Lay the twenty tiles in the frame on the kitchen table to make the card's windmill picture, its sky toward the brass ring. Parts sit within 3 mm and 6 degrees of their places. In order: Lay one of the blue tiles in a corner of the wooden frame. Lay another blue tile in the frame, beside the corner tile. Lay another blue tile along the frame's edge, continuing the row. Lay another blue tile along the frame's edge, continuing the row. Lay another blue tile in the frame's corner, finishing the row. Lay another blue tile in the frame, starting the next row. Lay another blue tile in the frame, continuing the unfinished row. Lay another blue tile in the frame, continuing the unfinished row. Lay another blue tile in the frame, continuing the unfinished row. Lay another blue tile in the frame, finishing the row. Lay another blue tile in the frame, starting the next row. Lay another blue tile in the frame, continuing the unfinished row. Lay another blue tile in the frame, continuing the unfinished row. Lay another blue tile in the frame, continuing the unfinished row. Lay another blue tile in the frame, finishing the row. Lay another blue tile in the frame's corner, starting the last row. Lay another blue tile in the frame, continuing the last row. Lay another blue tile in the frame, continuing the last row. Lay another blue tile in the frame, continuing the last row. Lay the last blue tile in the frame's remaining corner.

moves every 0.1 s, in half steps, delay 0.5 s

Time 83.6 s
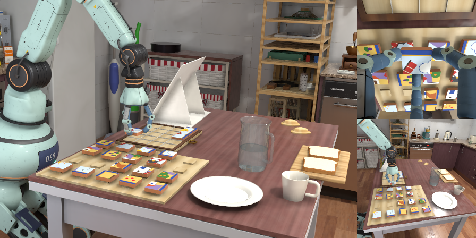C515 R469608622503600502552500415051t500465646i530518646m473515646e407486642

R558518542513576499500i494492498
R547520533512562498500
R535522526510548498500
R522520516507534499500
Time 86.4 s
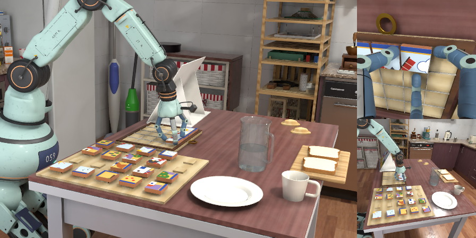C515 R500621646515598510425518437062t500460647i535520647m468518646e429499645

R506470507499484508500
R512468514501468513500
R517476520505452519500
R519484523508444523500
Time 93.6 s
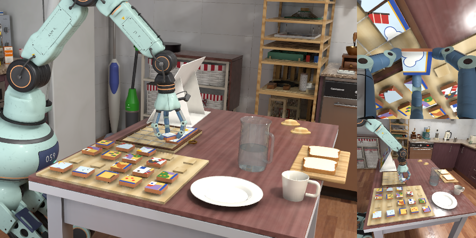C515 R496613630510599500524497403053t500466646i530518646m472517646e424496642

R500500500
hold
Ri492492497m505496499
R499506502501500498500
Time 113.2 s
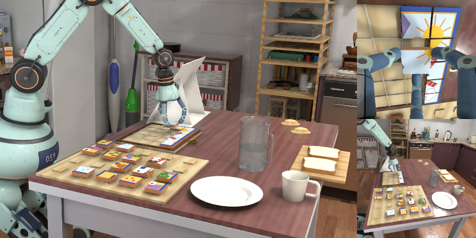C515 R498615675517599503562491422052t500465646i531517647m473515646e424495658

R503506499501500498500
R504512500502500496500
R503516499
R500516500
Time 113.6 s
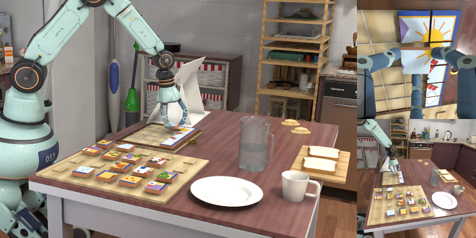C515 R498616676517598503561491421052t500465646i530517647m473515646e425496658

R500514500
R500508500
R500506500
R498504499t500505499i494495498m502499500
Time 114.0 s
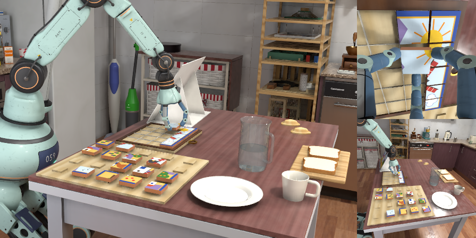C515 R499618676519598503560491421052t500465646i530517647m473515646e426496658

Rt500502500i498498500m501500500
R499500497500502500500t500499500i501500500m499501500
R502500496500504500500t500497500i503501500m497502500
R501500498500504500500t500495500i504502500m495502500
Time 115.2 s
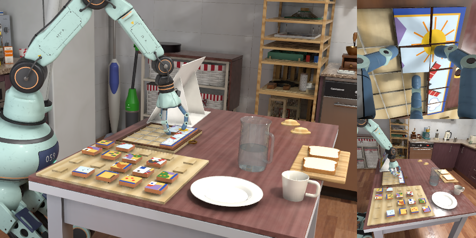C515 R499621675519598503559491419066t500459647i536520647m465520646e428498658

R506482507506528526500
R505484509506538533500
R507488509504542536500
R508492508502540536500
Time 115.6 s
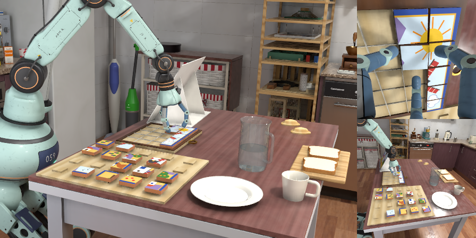C515 R499618675518598503557492418066t500459647i536520647m465520646e426497658

R504498506501532529500
R502502505500524522500
R501510503500512511500
R500520500
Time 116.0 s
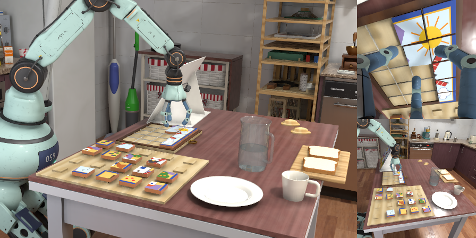C515 R499614677498600505536505407066t500459647i536520647m465520646e430500659

R500522500500500500500
R500516500
R497508501
R492502503
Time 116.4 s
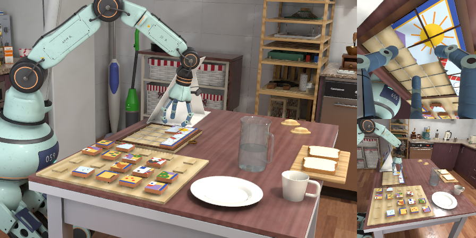C515 R499614678480598508513511401066t500459647i536520647m465520646e438508659

R490500504
R490500504
hold
hold
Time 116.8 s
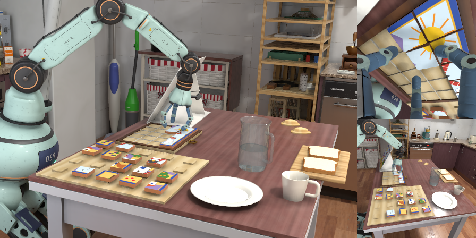C515 R499618678480598508513511401066t500459647i536520647m465520646e440510659

R501494498
R503486499
R502480501
R501480498499500497500
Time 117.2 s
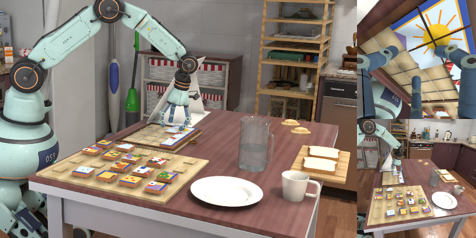C515 R497618679480598508513511401066t500459647i536520647m465520646e439509660

R501492492493500482500
R503506488485500468500
R503512488488500471500
R504514491494500484500
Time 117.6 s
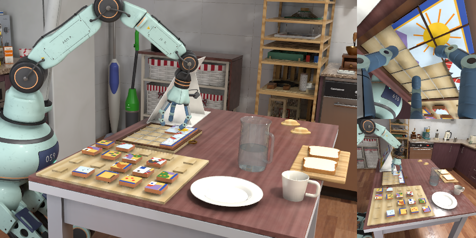C515 R498616679480598508513511401066t500459647i536520647m465520646e438508660

R504512495
R503504499499500497500
R500500500
hold
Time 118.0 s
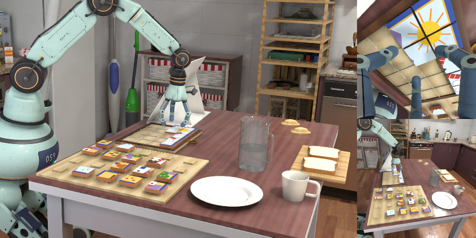C515 R498615677495600502514502401066t500459647i536520647m465520646e433503660

hold
hold
R498500484500504500500
R495498465500508500500
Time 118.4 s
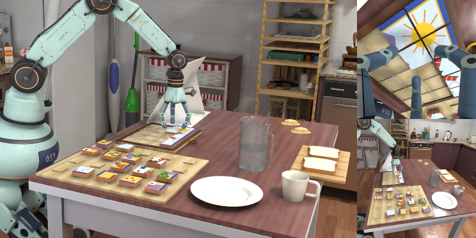C515 R500617676500600500514500401066t500459647i536520647m465520646e432502660

R493496440500516500500
R489494417500524500500
R486492399500532500500
R485490387500538500500
R485488385500540500500
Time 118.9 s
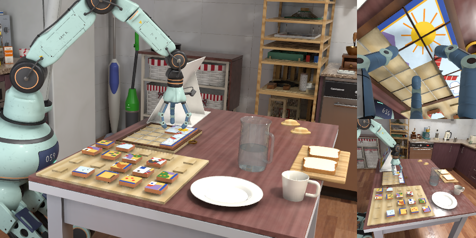C515 R499617675500600500513500401066t500459647i536520647m465520646e432501659

R485488385499540502500
R484490383497540501500
R484490383497540501500
R484490383498540499500
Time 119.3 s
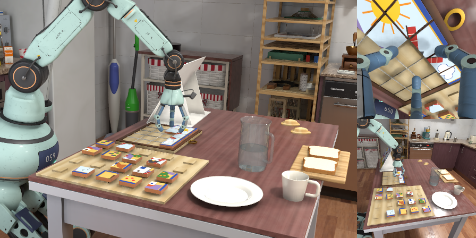C515 R497615658500600500495500400066t500459647i536520647m465520646e429499652

R485494385498540499500
R486498383499540502500
R486502388499538502500
R488508406498534499500
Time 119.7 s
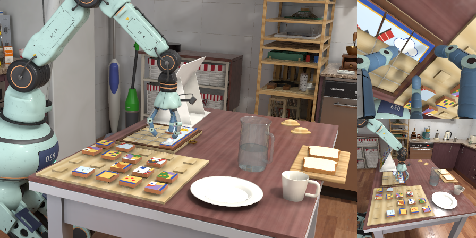C515 R494613632500600501465501406066t500459647i536520647m465520646e426497643

R490516426498528499500
R494520452497518501500
R497520477497510501500
R499514493498506499500
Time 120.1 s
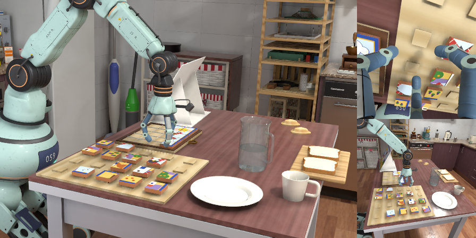C515 R491611606500600501438501422066t500459647i536520647m465520646e425499633

hold
hold
hold
hold
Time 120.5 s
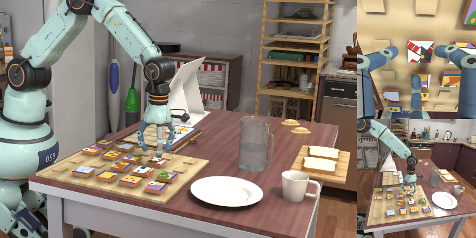C515 R488614589500600500423500436066t500459647i536520647m465520646e427503625

R503510499
R503520499500498500500
R503522499
R500522500i499500500
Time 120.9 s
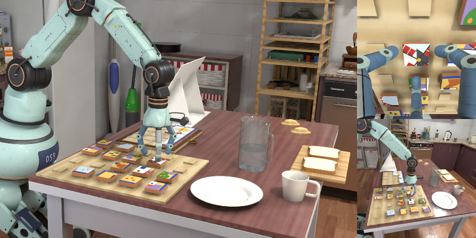C515 R488616588500600500421500439066t500459647i536520647m465520646e427503624

R500518500t500504499i494497499m505498499
R500510500t500505500i495498500m504498500
R500504500t500506500i496498500m504498500
Rt500504500i495497499m504497500
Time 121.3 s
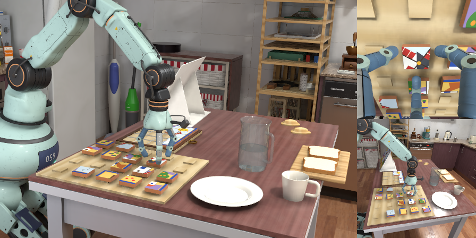C515 R489619588500600500422500438066t500459647i536520647m465520646e428505624

Rt500505499i492496498m507496499
hold
Rt500507498i492494498m506497498
R500498500
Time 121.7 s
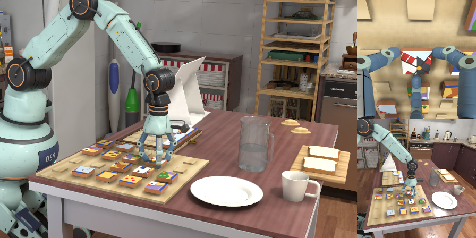C515 R489622588500600500422500438058t500463646i532518646m468519646e429506623

R500488500i493494498
R501476503t500506499
R500462515500494500500
R503454534500484500500
R505456565500468500500
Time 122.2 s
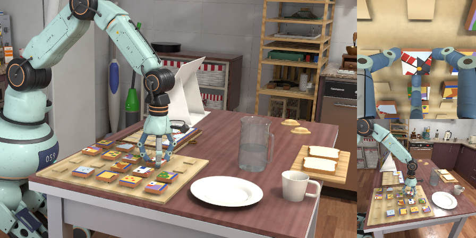C515 R489622588500600500422500438053t500465646i530518646m471516646e430506623

R506462594502454501500
R509472608502444501500
R509482612500436500500
R508490616501432498500
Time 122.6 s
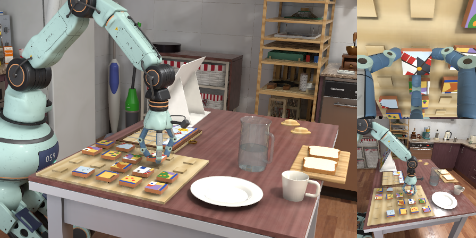C515 R489617589500600500423500436053t500465646i530518646m471516646e428504625

R507494618500432494500
R508500616500434489500
R508506616500434489500
R509512612498434488500
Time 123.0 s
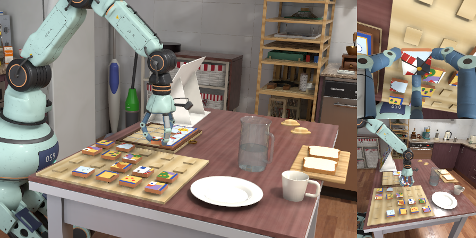C515 R490609608501600500448500415053t500465646i530518646m471516646e423497634

R508516605498434488500
R505522591498440488500
R504528573496448490500i493493498m505497499
R503526545497466492500
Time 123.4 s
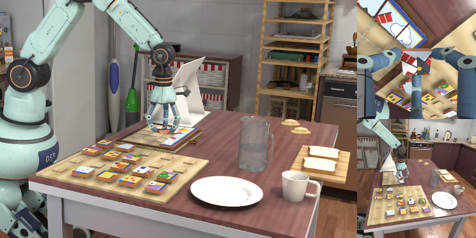C515 R492608634505600500497500400053t500465646i530518646m471516646e420493644

R501522522500480496500
R501514509502490496500
R499506502501496498500
hold
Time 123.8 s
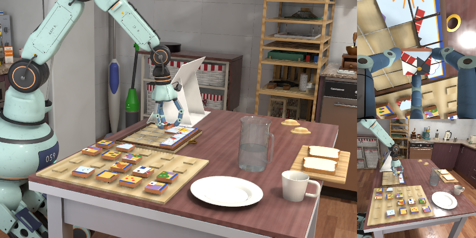C515 R493611657513599502545495411053t500465646i530518646m472516646e420492651

hold
R501506503
R501512503503500499500
R501516503
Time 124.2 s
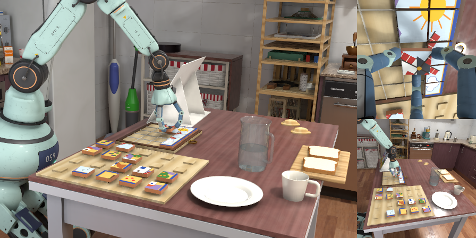C515 R494616664517598503561492421053t500465647i530517646m472516646e422493654

R500516500
R500514500
R498510499
R498506499
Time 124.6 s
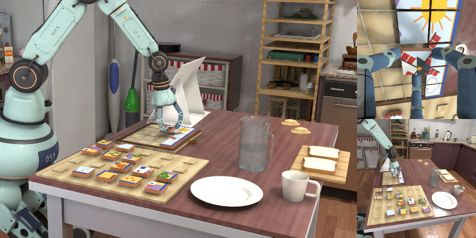C515 R494617664518598503561492421053t500465647i530517646m472516646e422494654

Rt500505498i495495498m503498499
R501502498500502500500t500502500i498498500m501499500
R502500496500504500500t500499500i501501500m499501500
R502500496500504500500t500497500i503502500m497502500
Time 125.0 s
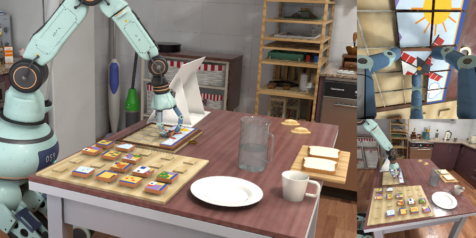C515 R494620664518598504561492421053t500465647i530517646m472516646e424495654

R501500498500504500500t500495500i504502500m496503500
Rm496502500
Rt500498500i503501500m496502500
hold
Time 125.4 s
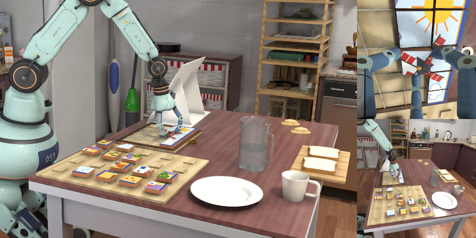C515 R494621664518598504560492420054t500464647i531517647m471516646e425495654

Ri501501500
R500498500m499501501
R500488500
R500478500
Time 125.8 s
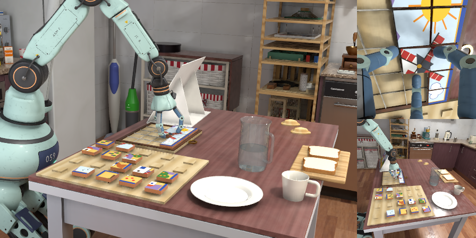C515 R494621664518598503558492419063t500459647i534519647m467519646e425495653

R500476500501508507500
R501482503504518517500
R503484503506530526500
R505486504506538533500
R505488504505542535500
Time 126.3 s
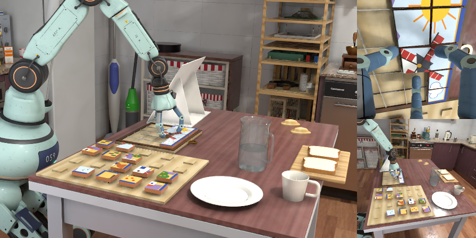C515 R494620664518598503558492419066t500459647i535520647m465520647e424495653

R505492504503540534500
R504496502499532528500
R504500502498524521500
R501510503499512513500
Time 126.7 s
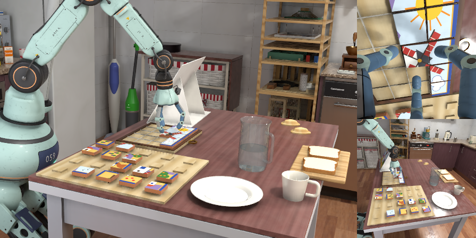C515 R494615664507600504548500412066t500459647i535520647m465521647e425496653

R499520502500504504500
R500522500
R498516499
R496508500
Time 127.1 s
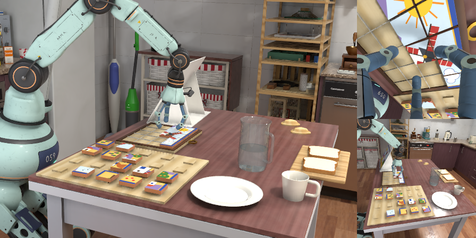C515 R494613665485599507519510402066t500459647i535520647m465521647e433502654

R492502503
R491500505
R490500504
hold
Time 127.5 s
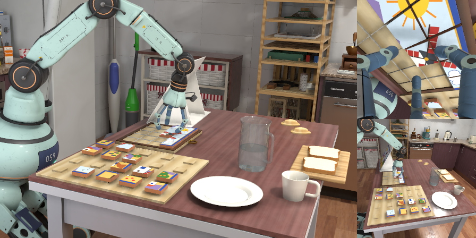C515 R494617665480598508512511401066t500459647i535520647m465521647e436506654

hold
R502494501
R503486499
R503480499
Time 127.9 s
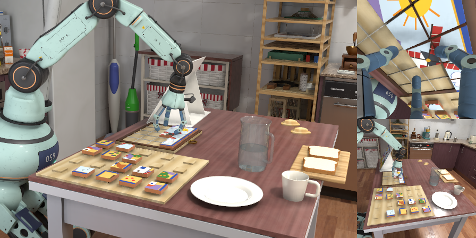C515 R493618666480598508513511401066t500459647i535520647m465521647e436505654

R501480498499500497500
R503492497493500482500
R505506493487500469500
R505512493488500471500
